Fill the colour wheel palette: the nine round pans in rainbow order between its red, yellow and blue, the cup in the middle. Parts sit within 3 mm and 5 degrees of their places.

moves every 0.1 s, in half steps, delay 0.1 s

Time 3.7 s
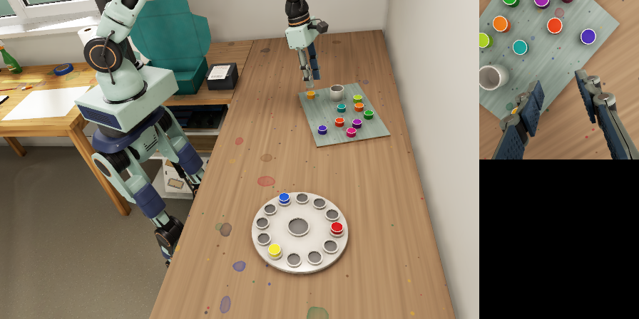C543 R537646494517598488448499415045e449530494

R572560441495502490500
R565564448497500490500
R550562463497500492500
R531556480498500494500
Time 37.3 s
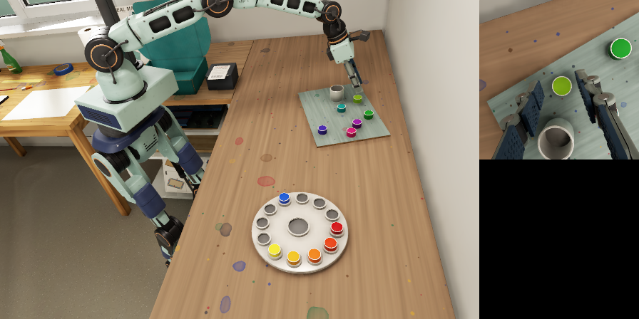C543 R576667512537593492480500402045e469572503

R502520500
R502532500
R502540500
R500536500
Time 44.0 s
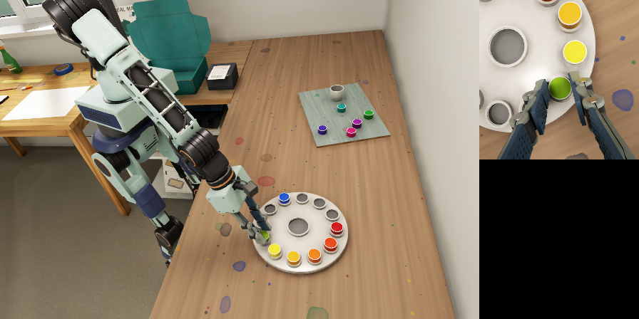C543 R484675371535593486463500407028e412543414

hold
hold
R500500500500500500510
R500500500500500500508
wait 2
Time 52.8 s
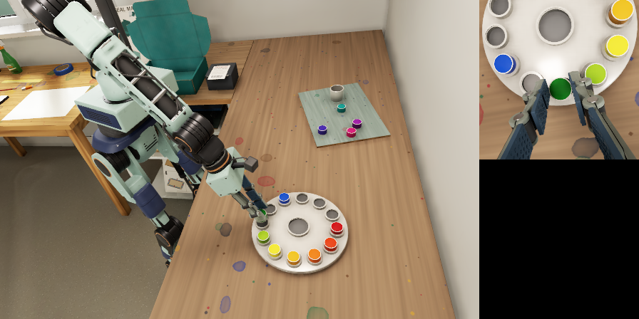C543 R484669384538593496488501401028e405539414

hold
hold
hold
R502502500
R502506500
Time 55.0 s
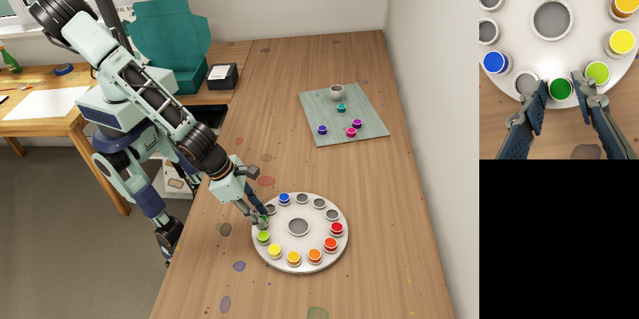C543 R484675384537593496488500401037e407542412

R500496500
R500484500
R502470506500500502508
R511456521
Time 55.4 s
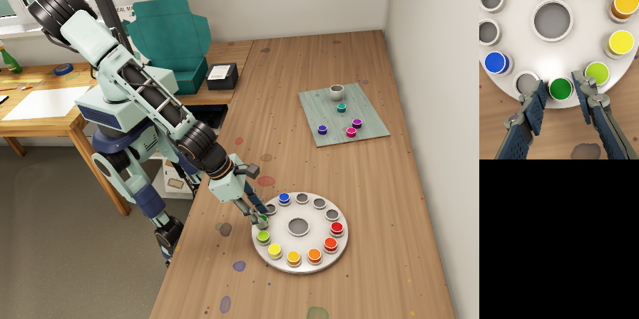C543 R484673383537593496488500401037e406541413

R529454542500500504500
R544464567500500506500
R556480585
R560492588500500504500
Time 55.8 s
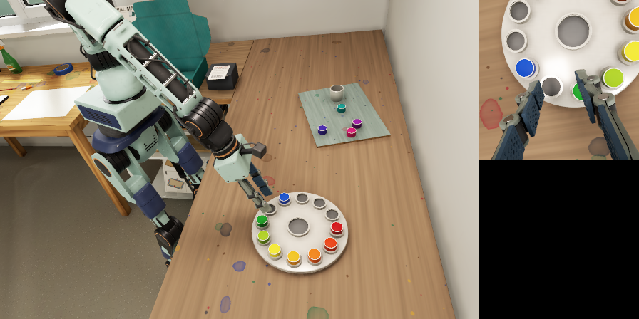C543 R489664392535594496488500401045e411534421

R558498588500500506500
R560500590500500506500
R560500592502500506500
R560500590502500506500
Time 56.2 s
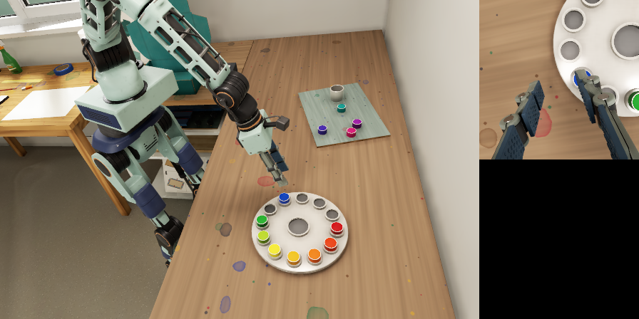C543 R502663412531595496488500401045e426530434

R558500588500500506500
R560500590
R558500588500500504500
R560500590500500506500
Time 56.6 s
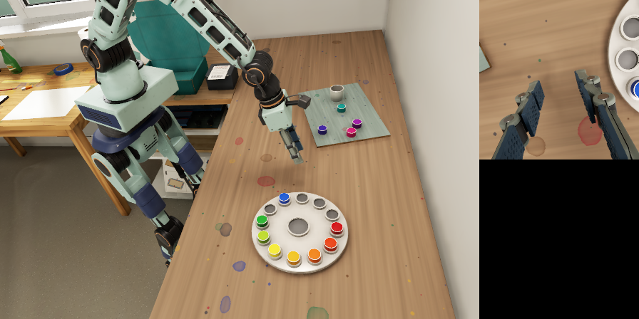C543 R515663431527596497488500401045e438530447

R558500590500500506500
R558500588500500504500
R558500588502500504500
R560500590502500504500
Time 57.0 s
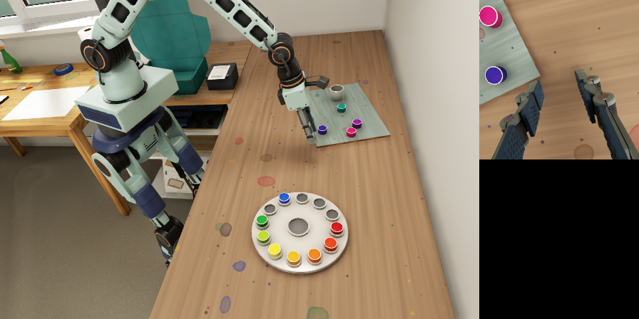C543 R528663451523597497488500401045e448534460

R560500588500500504500
R558500588500498504500
R558500590500498504500
R558500588500500504500
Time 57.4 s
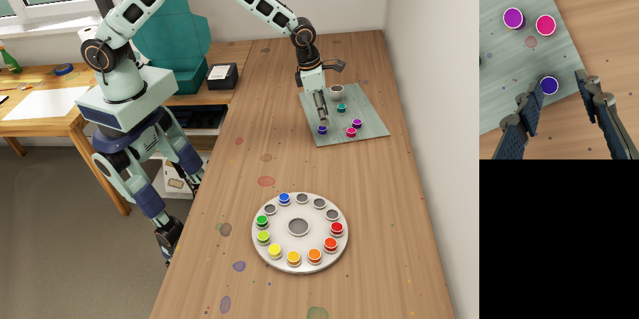C543 R540663470519598498488500401045e457541472

R558500588500500504500
R560502588502500504500
R555506581502500504500
R544508567
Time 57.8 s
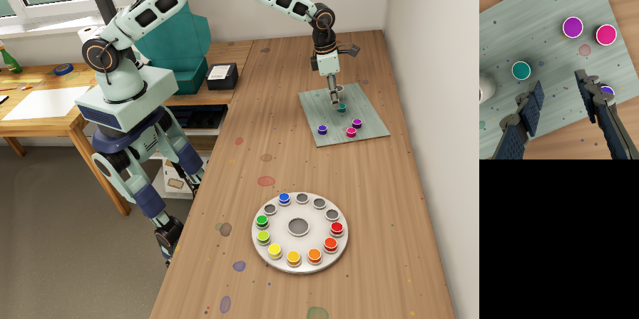C543 R553663490515599498489500401045e465554483

R531512548500500500500
R518516525
R509516507
hold
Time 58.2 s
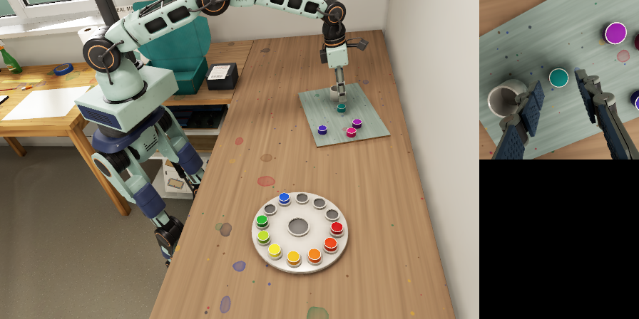C543 R560666501513599498488500401045e469566490

hold
R500500500
hold
R500506500
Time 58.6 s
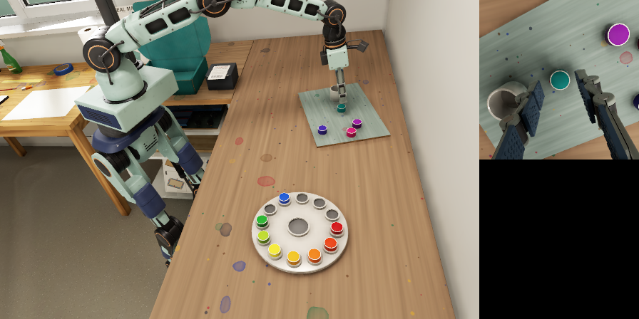C543 R560667501514599498489500401045e469567490

R500518500
R500532502
R500540502
R500538500
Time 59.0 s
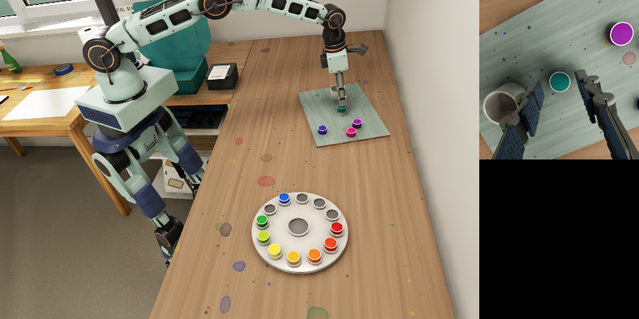C543 R560671501514599498488500401045e470569490

R502524500
R500510500500500500478
R500504500
R500502500
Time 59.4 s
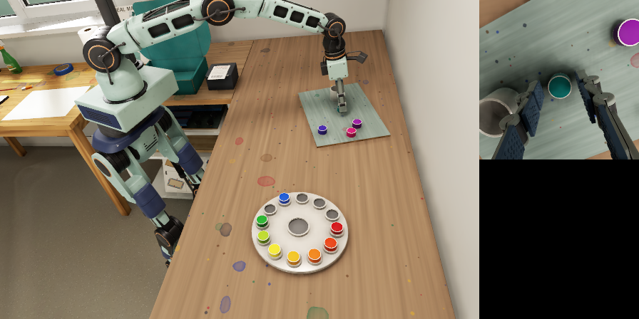C543 R560676501514599498488500401045e470573490

hold
hold
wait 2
R500500500500500500490
hold
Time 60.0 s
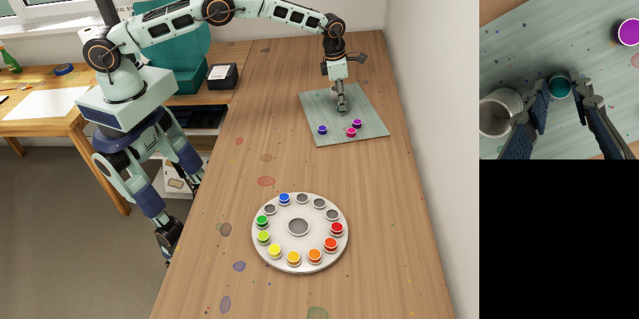C543 R560677501514599498488500401029e470573490

hold
R500486500
R498468496
R489452483500498500500
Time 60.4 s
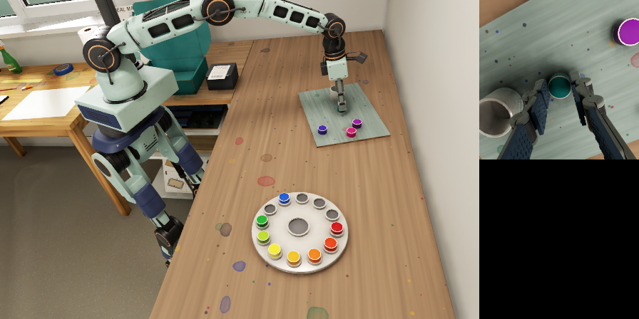C543 R560676501514599498488500401028e470572490

R476450465500496502500
R460458440500494502500
R447474419500494502500e470424438
R440488412500494500500
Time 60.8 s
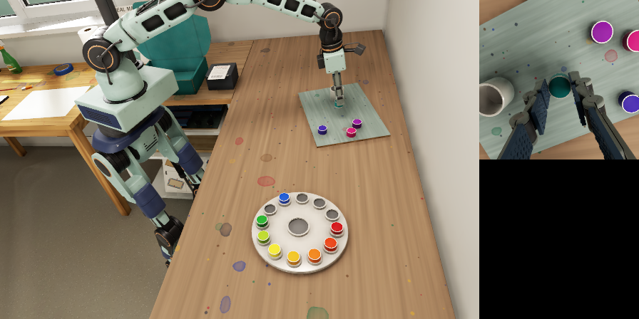C543 R556666494514599499491500400028e467559485

R440496410500494500500
R438500412500494502500
R440500412500494502500
R440500408500494502500
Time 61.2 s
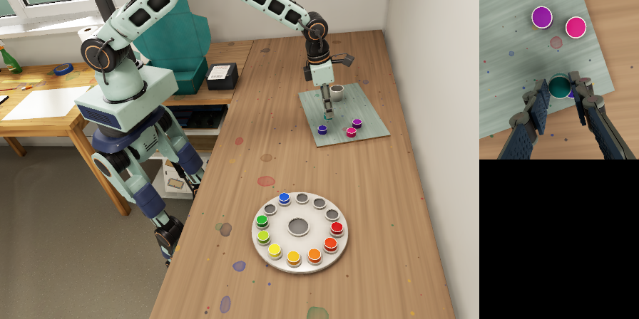C543 R543664474515599499496500400028e459546471

R440500410500494502500
R440500412500494502500
R440500410500494502500
R442500410500494502500
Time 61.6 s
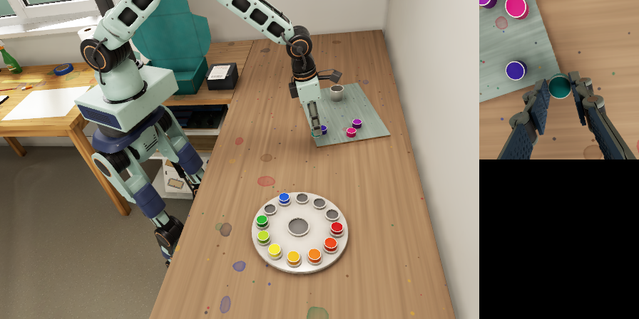C543 R529664455514599500500500400028e452539459

R440500410498494502500
R440500412498494500500
R440500410500494500500
R438500408500494502500
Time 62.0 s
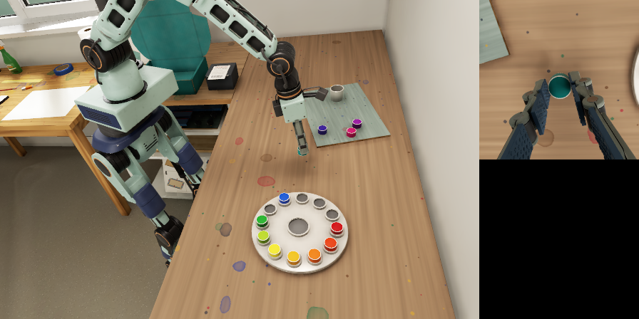C543 R517664435514599500505500400028e443535447

R440500412500494502500
R440500414500494500500
R440502410500494500500
R442504410500494500500
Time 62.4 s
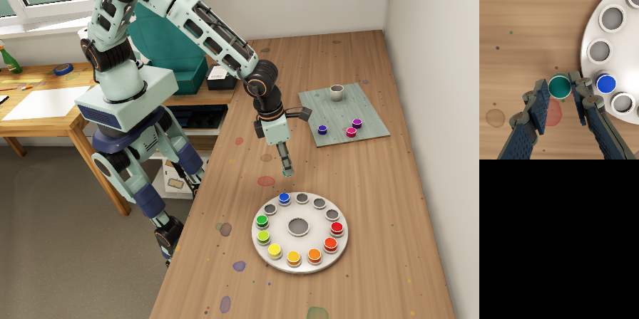C543 R503664415514599502510500400028e433534436

R444508413
R453518431498496500500
R467524452
R484526475
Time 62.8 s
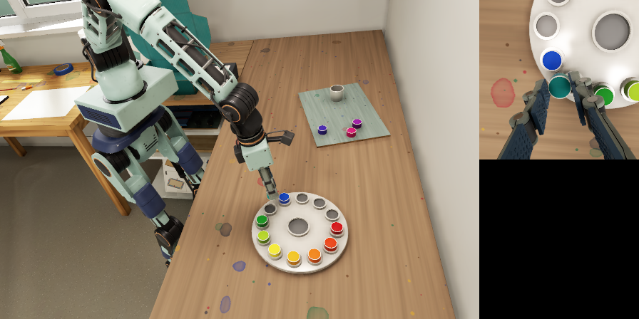C543 R492666398514599502514501401028e425537426

R495522492
R500512500
hold
hold
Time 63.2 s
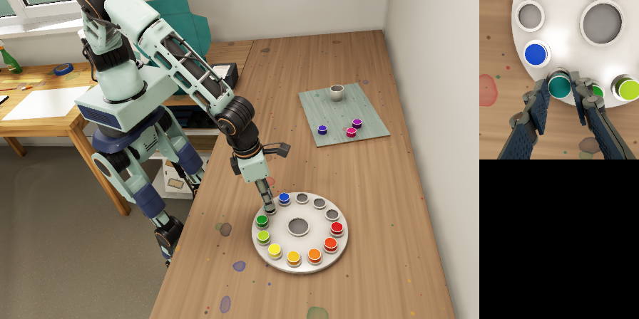C543 R490671394514599502514500401028e425540423

R500500500
R500504500
R500510500
R500512502
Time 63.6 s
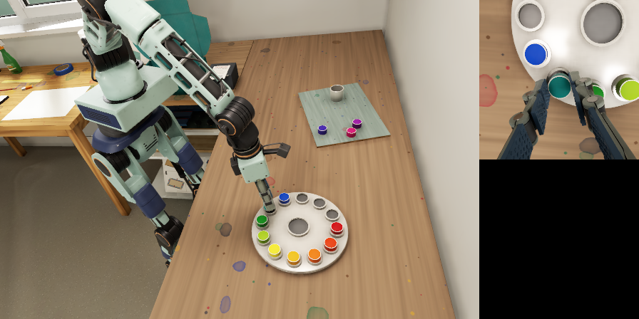C543 R490672394514599502514500401028e425540423

R502510500
R500510500
R500510500
R500510500
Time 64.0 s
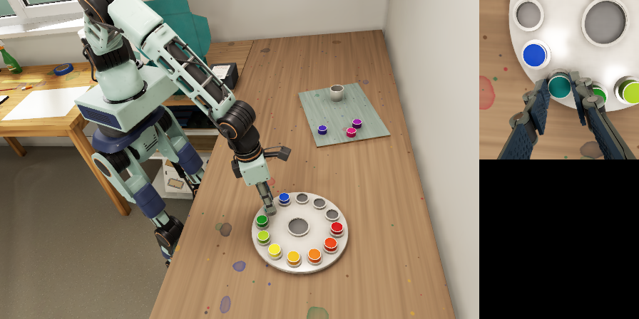C543 R490674394514599502514500401028e426541423

R500510500
hold
R500500500
hold
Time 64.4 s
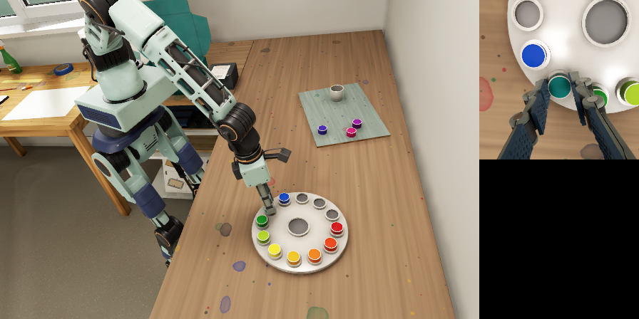C543 R490675394514599502514500401028e426542422

hold
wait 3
R500500500500500500510
R500500500500498500508
hold
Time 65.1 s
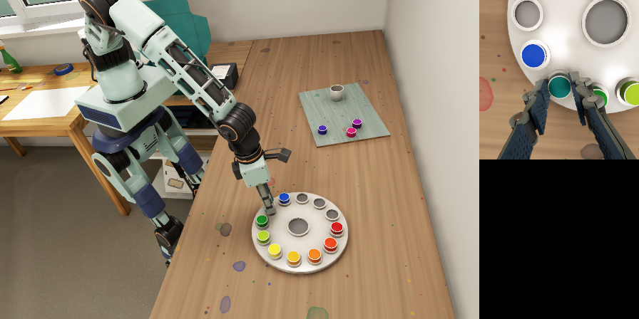C543 R490675394514599502514500401030e426542423

hold
R500498500
R500486500
R500472502500500500508
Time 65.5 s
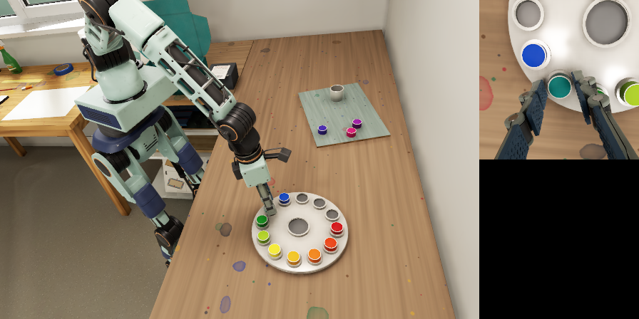C543 R490675394514599502515500401037e426542422

R509460517500500502500
R522454535
R538462560500500504500
R549476577500502504500
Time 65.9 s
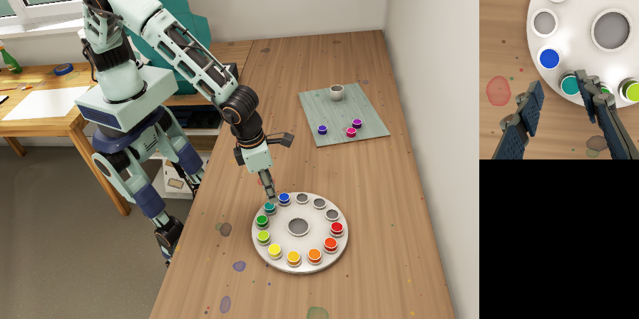C543 R493666400513599502515500401045e426537426

R556488589500500506500
R558496590500500506500
R558500590500500504500
R556500591500500504500
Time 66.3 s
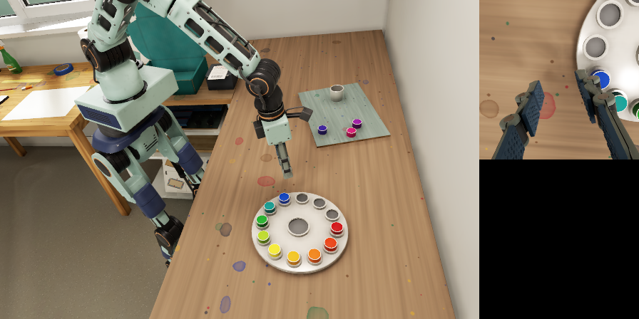C543 R505664419509600502514500401045e435535437

R556500589498500504500
R556500589498500504500
R558500590500500504500
R558500590500500504500
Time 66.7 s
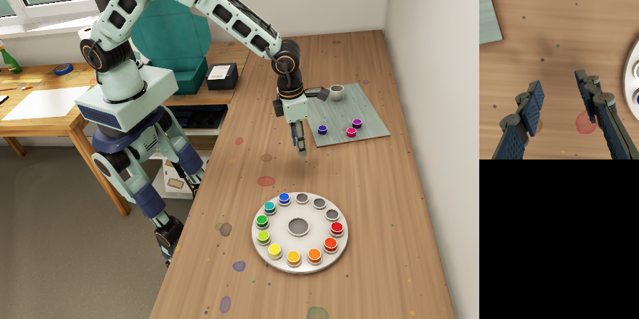C543 R517664438505600501514500401045e445537448

R556502589500500504500
R556500589
R554500587500500502500
R554502587500500504500
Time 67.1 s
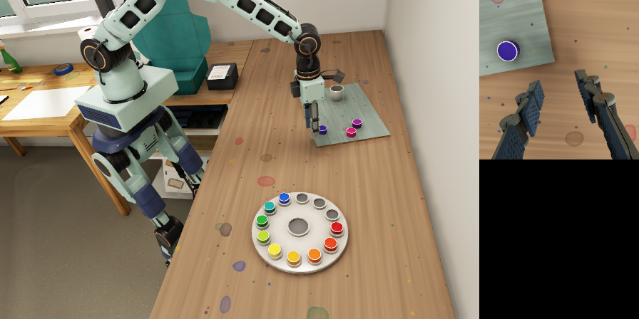C543 R529664458502600500514500401045e454542459

R547508573
R538512558500500502500
R522514535
R509516515
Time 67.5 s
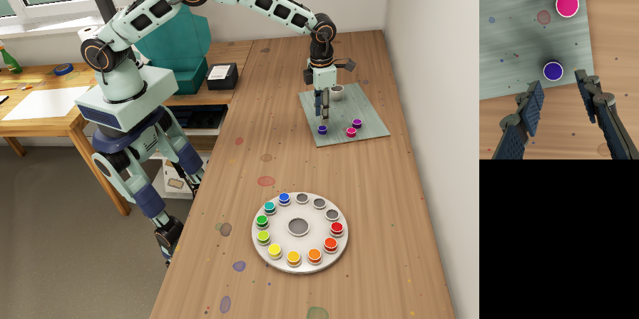C543 R538665472499600500514500401045e462551469

R502512502
hold
hold
hold
R500514500
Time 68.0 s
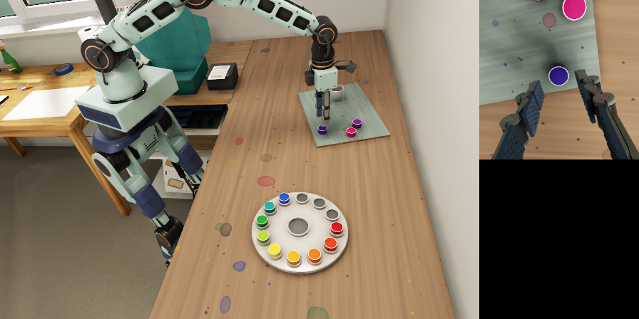C543 R539667473500600500514500401045e463553470

R502530500
R502540500
R500538500
R500526500
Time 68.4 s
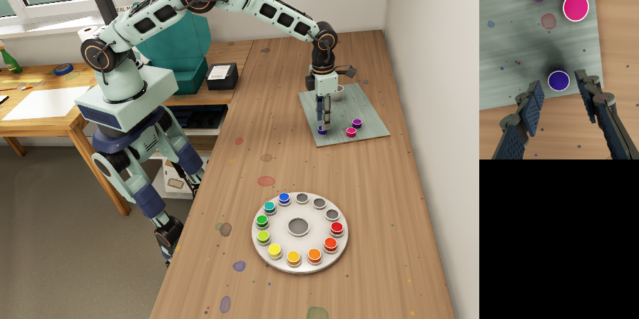C543 R539673473500600500514500401045e464557470

R500514500500500498478
R500506500
R500504500
hold
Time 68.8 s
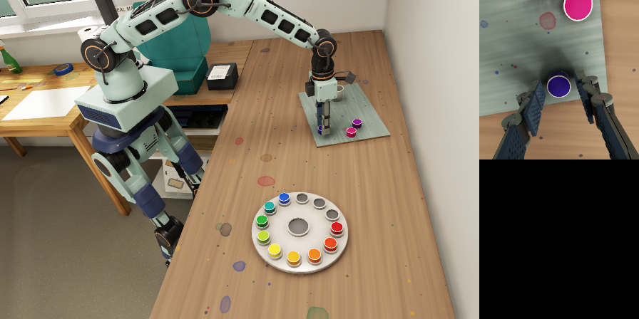C543 R539677473500600500514500401037e465558470

hold
hold
hold
R500488500500500500490
R498472498
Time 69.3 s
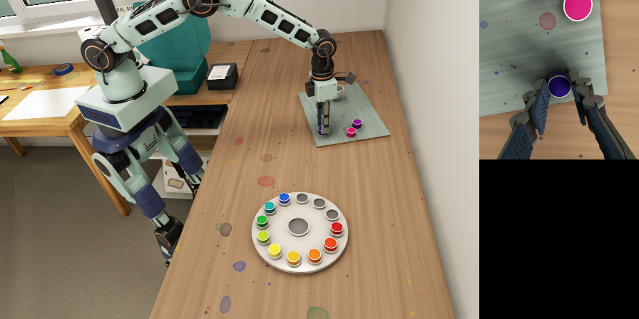C543 R539677473500600500514500401029e465559470

R493454482
R486450463
R478458437500500502500
R471472418
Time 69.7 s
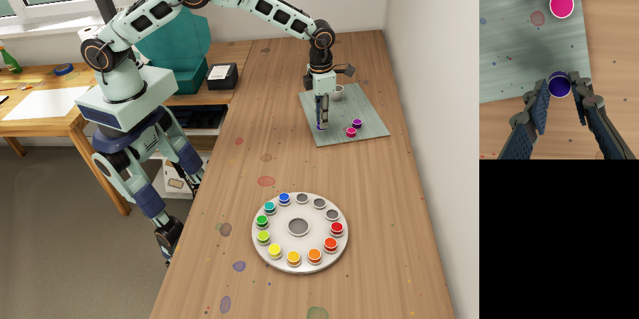C543 R537667468501600500514500401028e462552468

R466486406
R464496402
R464500402
R464500404
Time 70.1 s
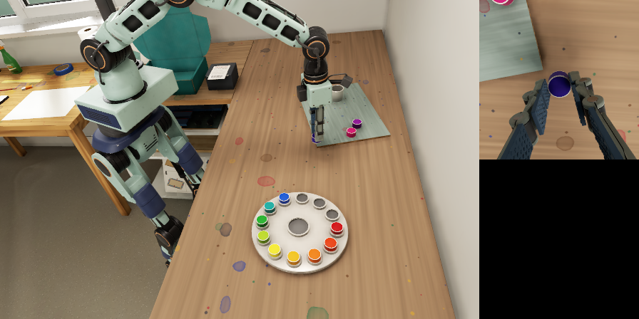C543 R530665447500600500514500401028e457547458

R466500404e474500446
R466500404
R464500404
R464500406
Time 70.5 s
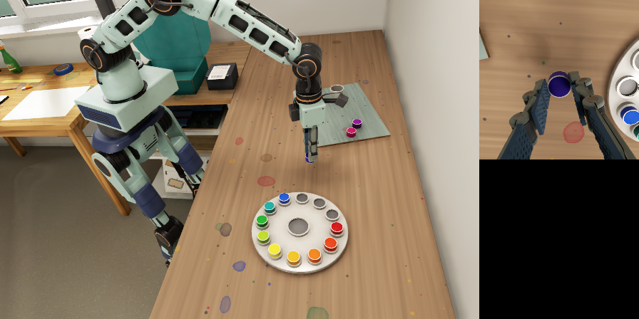C543 R522665426500600501514501401028e451547446

R464504406498500500500
R466510408
R473518426
R482524445
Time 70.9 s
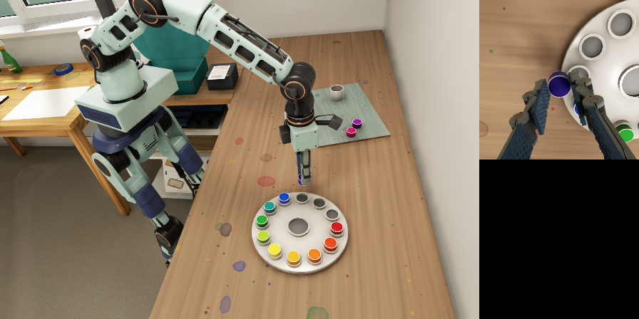C543 R515666406500600500514500401028e446549436

R490526475
R497520492
R500512500
hold
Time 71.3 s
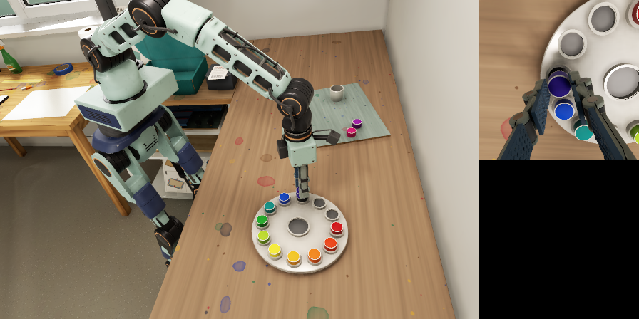C543 R513671401500600500514500401028e445553433

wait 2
R500502502
R500508502
R500510500
R500510500
